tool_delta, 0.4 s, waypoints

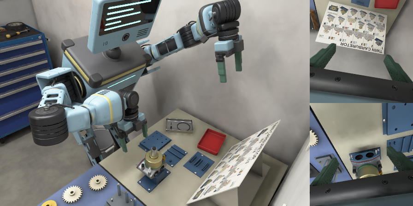R -62 693 703, 15 98 -13, 68 0 74, 110. L 283 361 719, 24 95 -22, 67 0 74, 110. Base. Camera 833, 2 57 82, 100 -3 0

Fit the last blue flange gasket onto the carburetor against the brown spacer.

done
